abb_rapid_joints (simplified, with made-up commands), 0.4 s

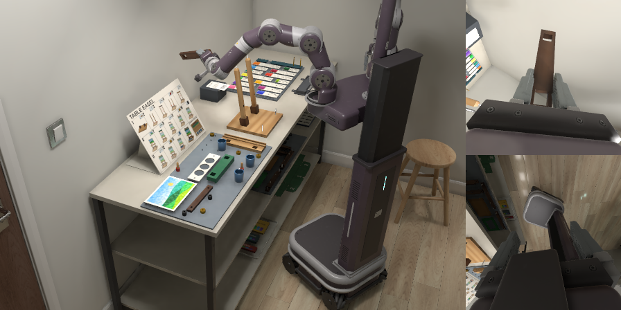R joints 47 6 25 123 0 34 7, 227 -365 1066, -11 12 -99, -81 -58 2, 94. L joints 45 23 47 69 -68 -66 -26, 578 447 1214, 97 -21 -8, 16 42 89, 35. Torso joints 819. Base. Camera -1256 1584 2112, 68 -48 -56, -58 -81 0
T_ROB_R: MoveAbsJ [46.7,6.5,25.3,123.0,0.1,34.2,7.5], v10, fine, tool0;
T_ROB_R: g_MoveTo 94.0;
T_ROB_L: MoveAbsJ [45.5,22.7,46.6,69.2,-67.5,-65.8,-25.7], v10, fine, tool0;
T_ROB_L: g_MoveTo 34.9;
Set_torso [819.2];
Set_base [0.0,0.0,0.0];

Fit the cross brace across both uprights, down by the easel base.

T_ROB_R: MoveAbsJ [46.8,6.5,25.3,123.0,0.1,34.3,7.4], v10, fine, tool0;
T_ROB_L: MoveAbsJ [42.9,20.5,47.5,67.0,-79.5,-68.5,-42.7], v150, fine, tool0;
T_ROB_L: g_MoveTo 25.0;
Set_base [-0.1,0.1,0.0];
